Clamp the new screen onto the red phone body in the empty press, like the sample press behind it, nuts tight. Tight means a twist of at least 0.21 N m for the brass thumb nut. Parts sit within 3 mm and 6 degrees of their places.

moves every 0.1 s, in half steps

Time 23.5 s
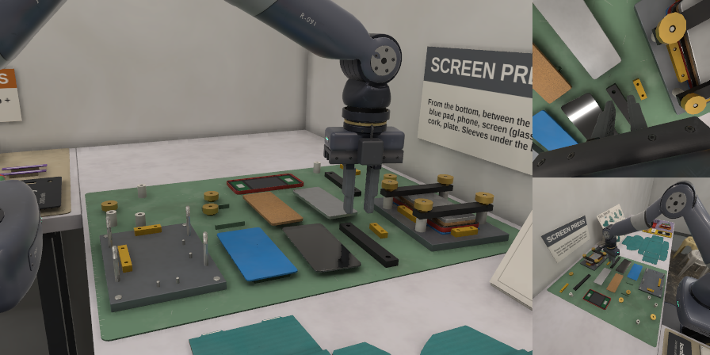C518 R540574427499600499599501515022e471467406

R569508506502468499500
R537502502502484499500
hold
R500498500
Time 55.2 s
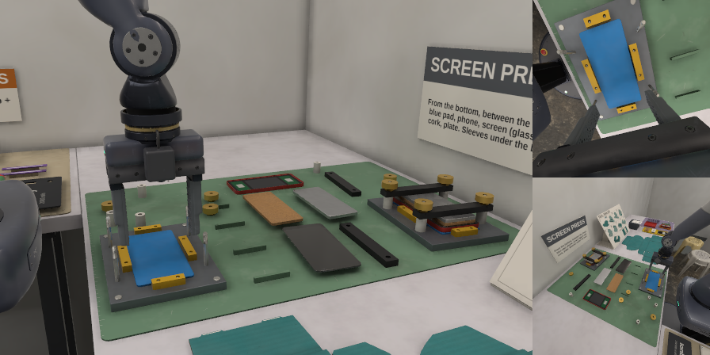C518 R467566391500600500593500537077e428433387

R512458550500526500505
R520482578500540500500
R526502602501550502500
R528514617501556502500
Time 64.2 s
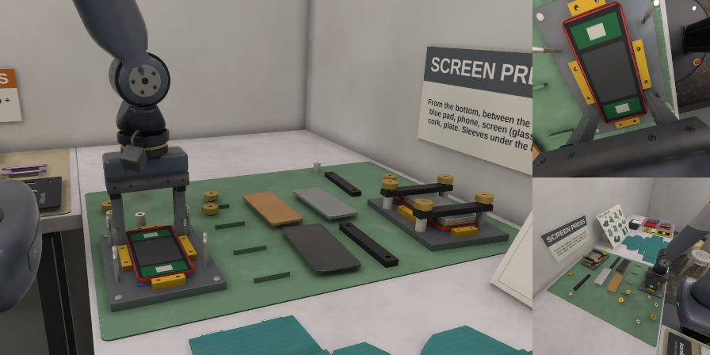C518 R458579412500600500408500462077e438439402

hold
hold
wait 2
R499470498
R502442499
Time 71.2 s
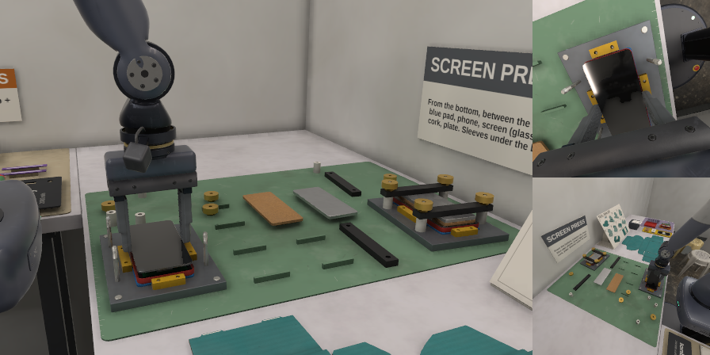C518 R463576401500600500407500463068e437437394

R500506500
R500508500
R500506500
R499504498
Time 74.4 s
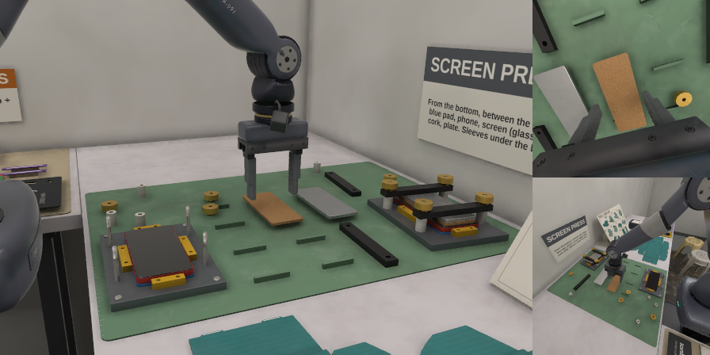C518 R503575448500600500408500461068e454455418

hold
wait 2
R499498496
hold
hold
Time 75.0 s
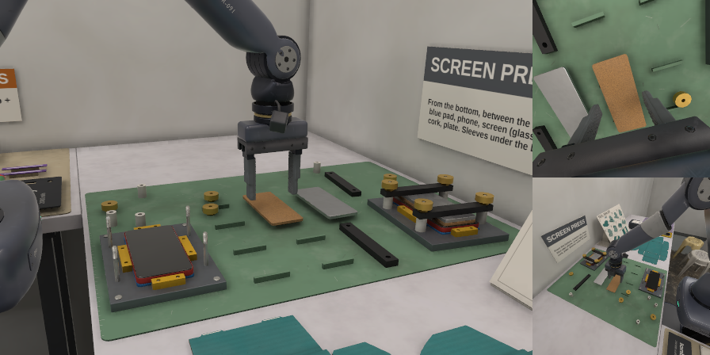C518 R503575448500600500408500461068e454454418

R499498498
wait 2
R497520500
R496538501
R497530503
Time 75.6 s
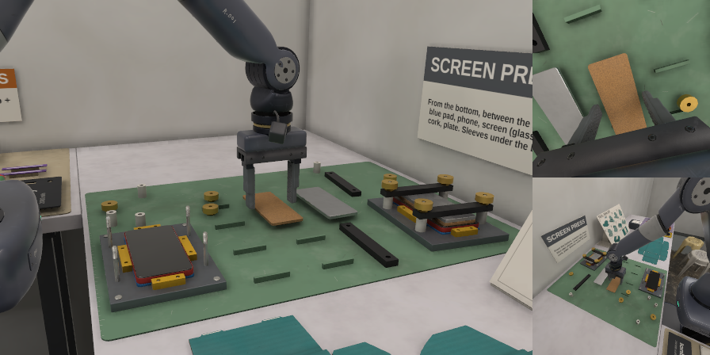C518 R503580448500600500408500461068e455457419

R498512501
R500502500
hold
hold
R499498496500500500486
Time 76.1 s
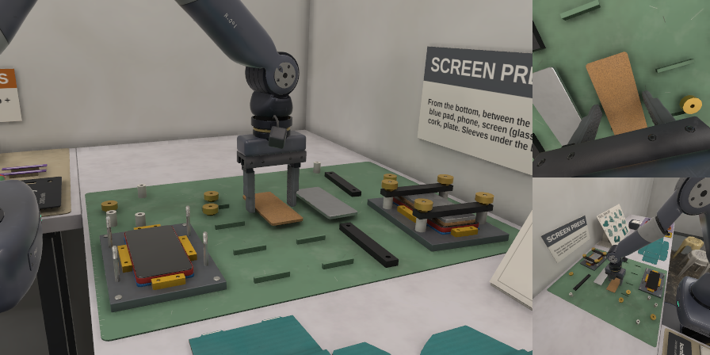C518 R503581449500600500408500461068e456458420

hold
R499498498
hold
hold
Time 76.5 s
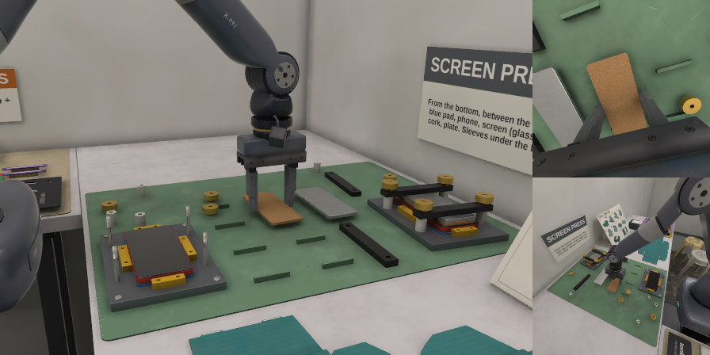C518 R503581449500600500408500461057e456458420

R499498498500500500496
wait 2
R490476485
R477454470
R458448449
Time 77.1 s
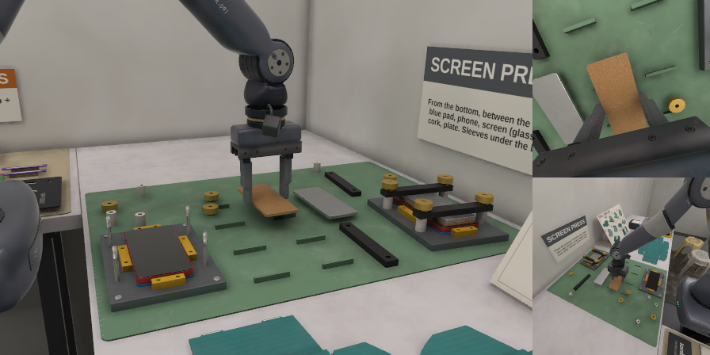C518 R499575444501600500408501461057e453453417

R442454431
R432458416
R424464407
R420466402
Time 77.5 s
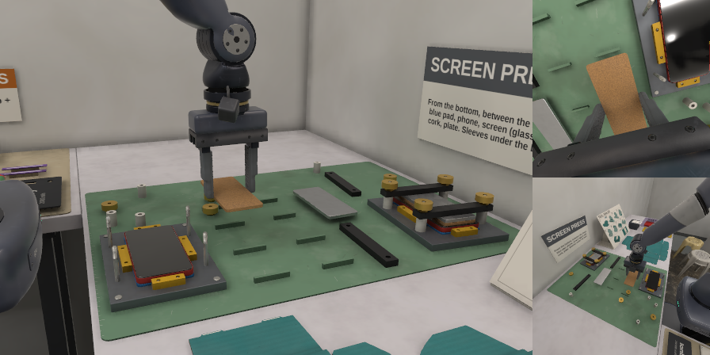C518 R484566426501600500408501461057e441441405

R420470402498502501500
R423484406
R428500412
R444520430
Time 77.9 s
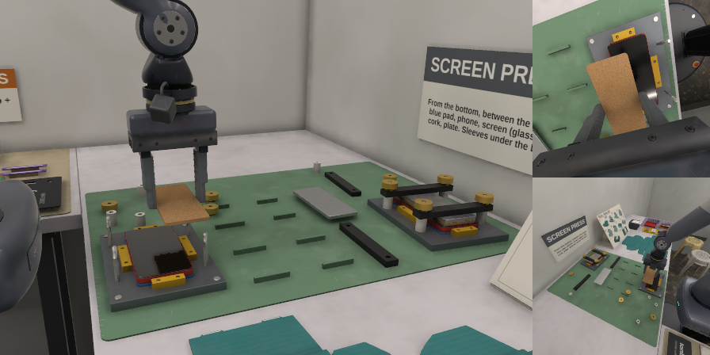C518 R467564406501600500407501462057e427433393

R458538449
R475552469
R488552484500500500500
R496534493
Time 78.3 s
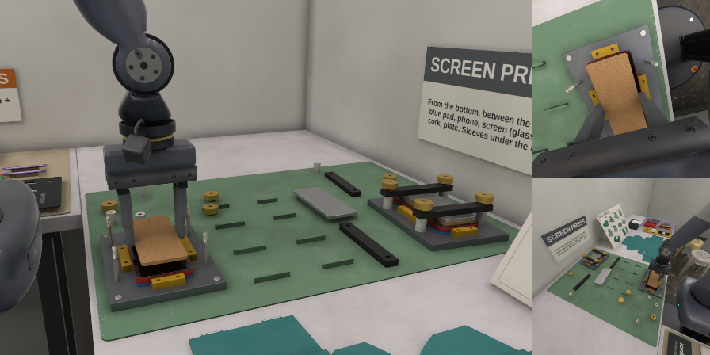C518 R463575400500600500407500462057e435436393

hold
hold
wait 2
R500500500
R501500502
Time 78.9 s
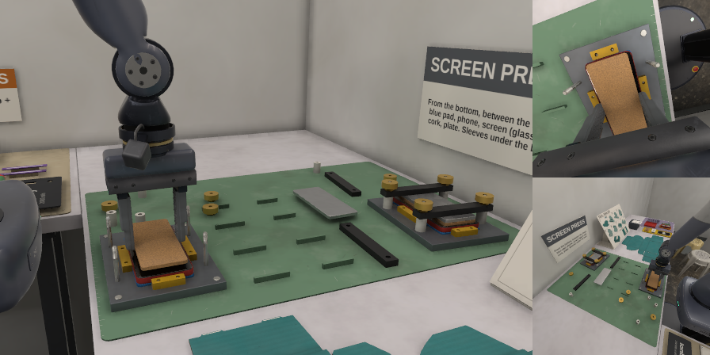C518 R463575400500600500407500462057e436436393

hold
R500500500
hold
hold
R498504501
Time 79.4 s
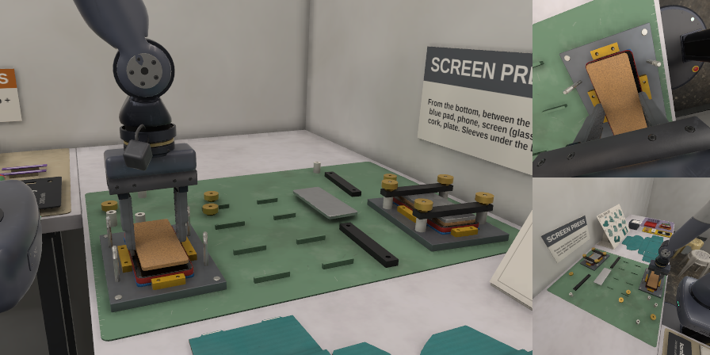C518 R463575401500600500407500462057e437436394

R498506501
R497508500
R499508498
hold
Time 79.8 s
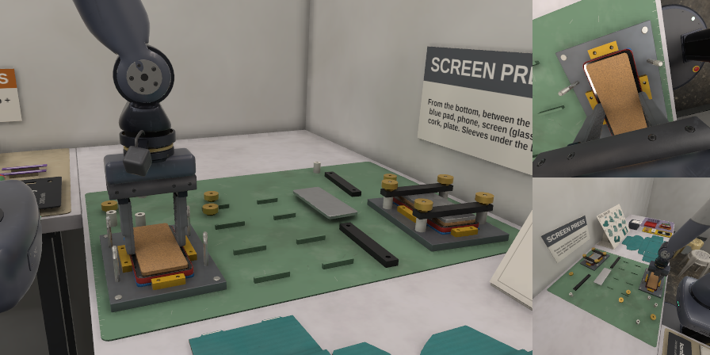C518 R463577401500600500407500462057e439437394

hold
hold
R500500500500500500510
R500500500500500500506
hold
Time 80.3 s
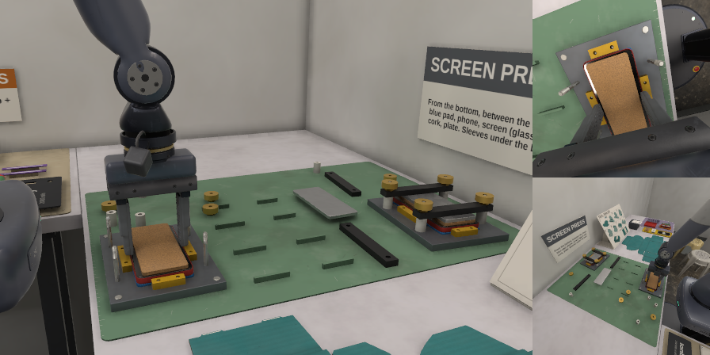C518 R463577401500600500407500462063e439438395

R499500498
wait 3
R509474508
R520452517
R535452531
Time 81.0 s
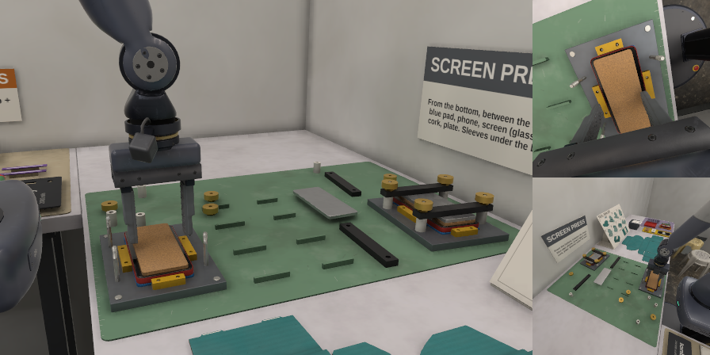C518 R465572403500600500407500462063e434435394

R551466543501500502505
R572478562
R586488574
R593498579
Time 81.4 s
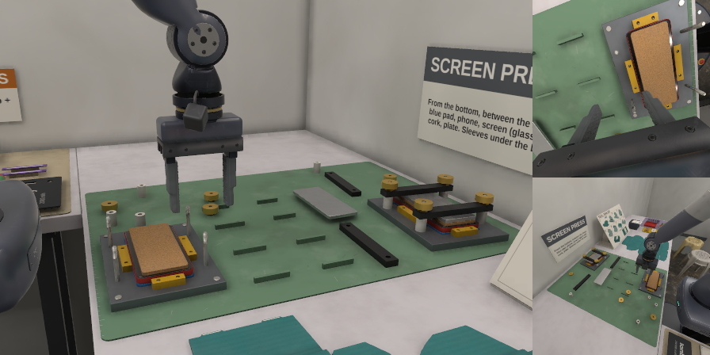C518 R480567416499600500407499462068e437437399

R594504580
R595508582502498499500
R594508580
R594510580
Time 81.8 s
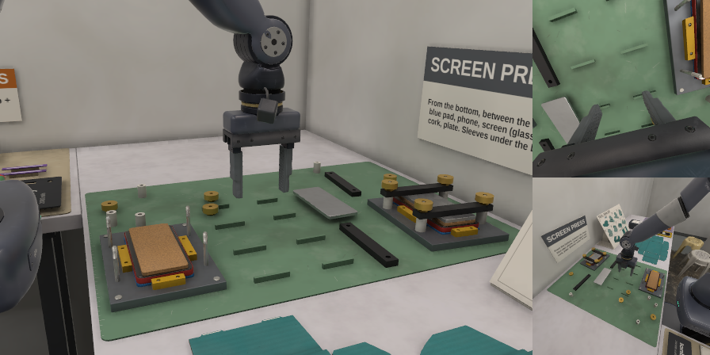C518 R501568434499600500408499462068e450447408

R594510580
R593512579
R587514572
R566520554500498497500
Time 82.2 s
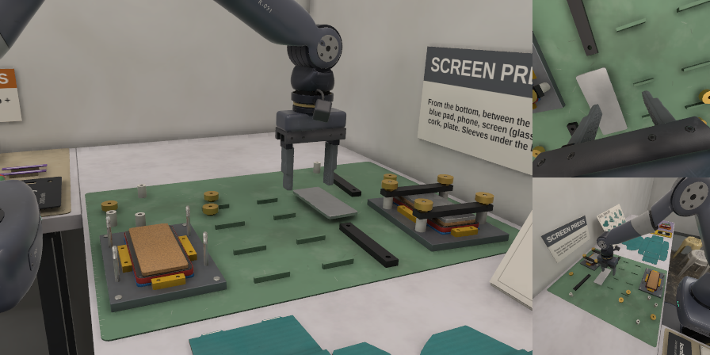C518 R521571451499600500408499461068e462462418

R543524534
R519516515502500499500
hold
hold
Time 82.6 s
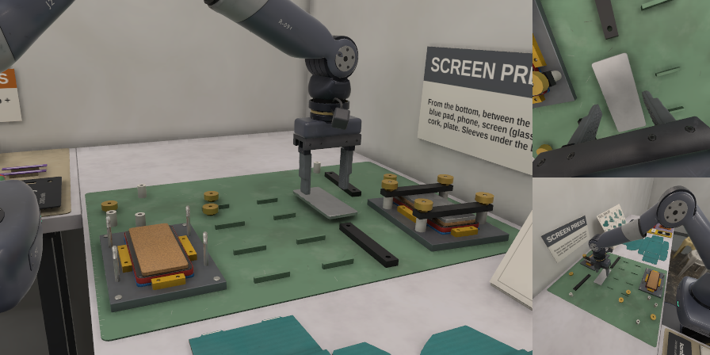C518 R527575456500600500408500461068e466469421

hold
hold
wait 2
R497496497
hold
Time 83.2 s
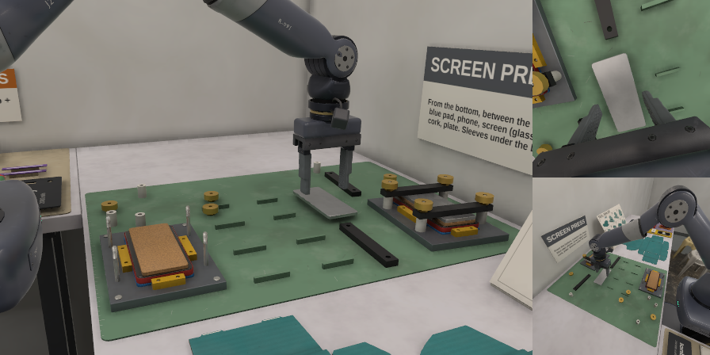C518 R527575456500600500408500461068e465469421

R499498498
hold
hold
R500520500
R498540501
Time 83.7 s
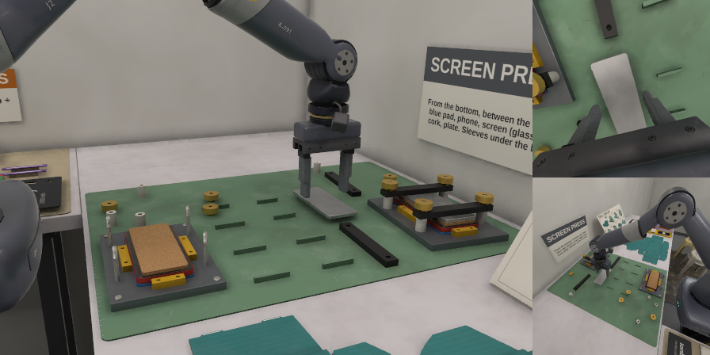C518 R527578456500600500408500461068e466470421

R497532500
R499512498
R499502498
hold
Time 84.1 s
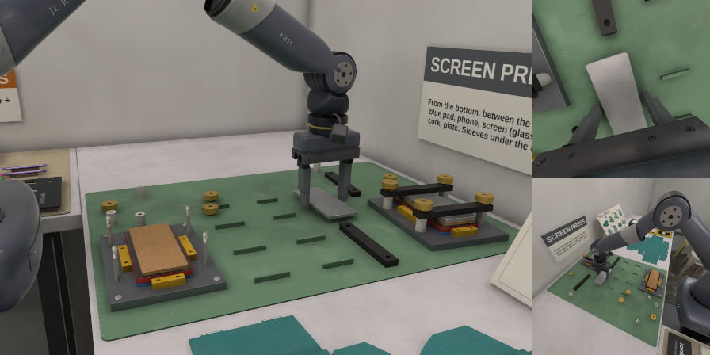C518 R527581456500600500408500461068e467473422

R499498498500500500484
hold
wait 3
R499498498500500500493
hold
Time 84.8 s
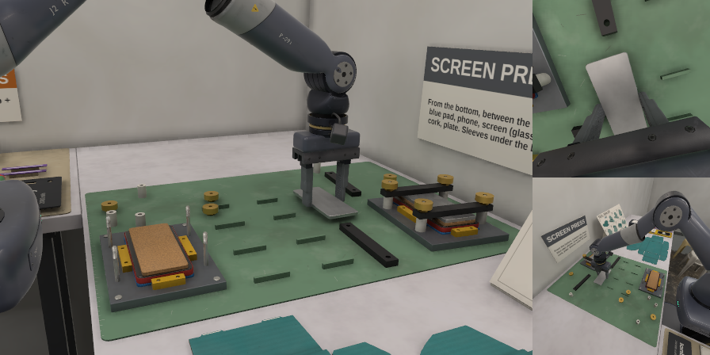C518 R527581456500600500408500461057e467473422

R499498498500500500504
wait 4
R492476491
R481456482
R458454465
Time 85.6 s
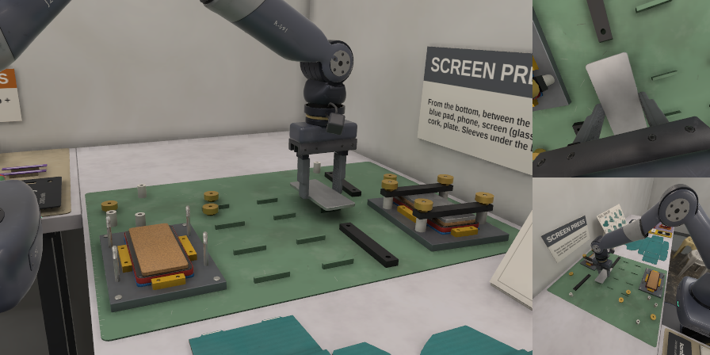C518 R524576453500600500408500461057e465468421

R436464445
R420472429
R413478422
R410482422
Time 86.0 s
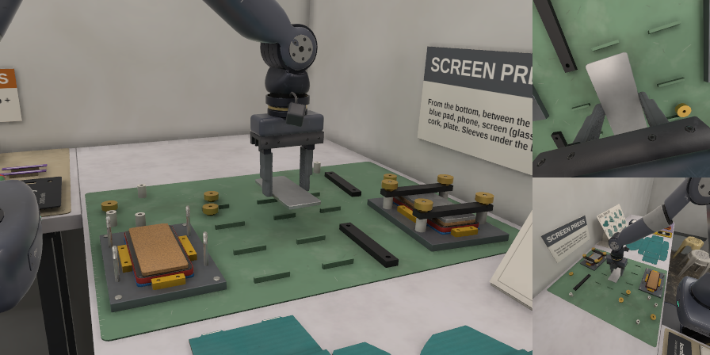C518 R506570438500600500408500461057e455453412

R409482420500502500500
R409480420
R409480420
R409482420
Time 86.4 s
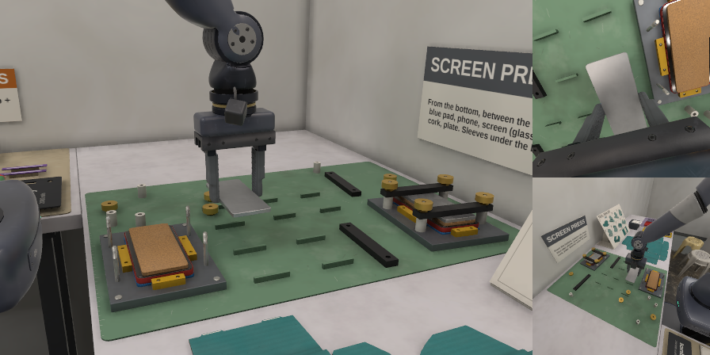C518 R486567421501600501408501462057e442441402

R409482420
R412486423
R418496428498502501500
R432510440
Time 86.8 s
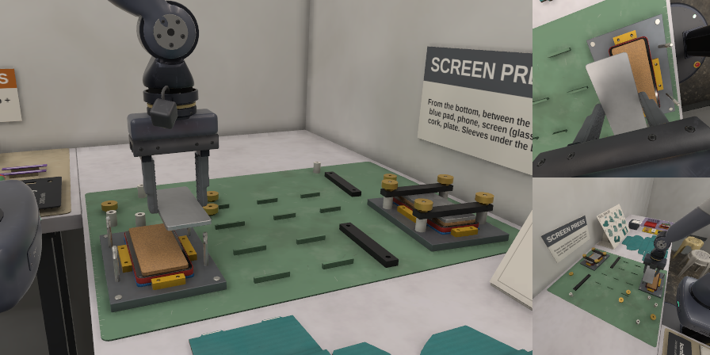C518 R468565405501600500407501462057e428433393

R449526454
R472540474
R492544491
R499530498
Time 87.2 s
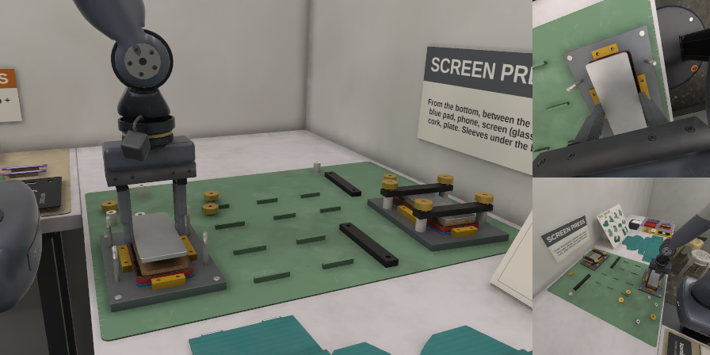C518 R462573401500600500407500463057e433435393

hold
hold
R500498500
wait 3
R501500502
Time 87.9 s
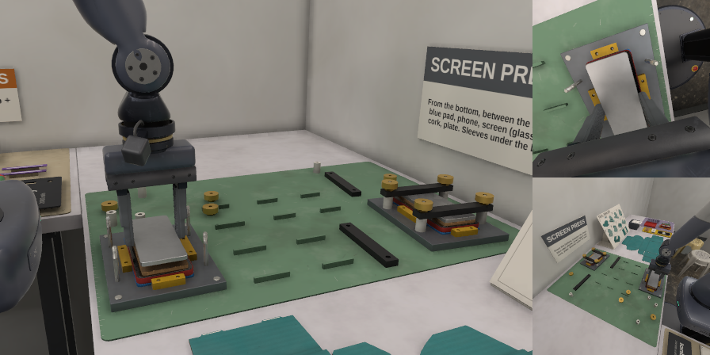C518 R463574401500600500407500462057e435436393

hold
hold
hold
R500502500
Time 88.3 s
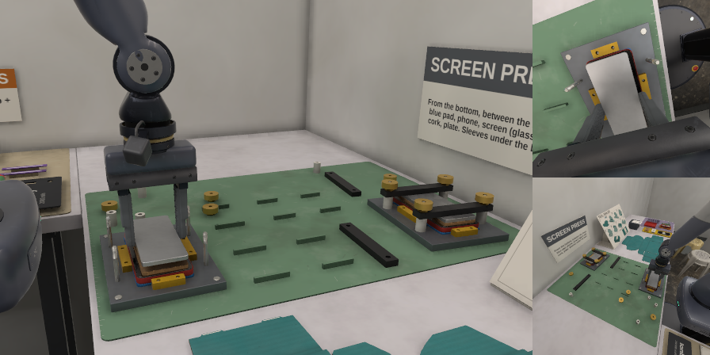C518 R463574401500600500407500462057e435436393

R498506501
R498508501
R499508498
hold
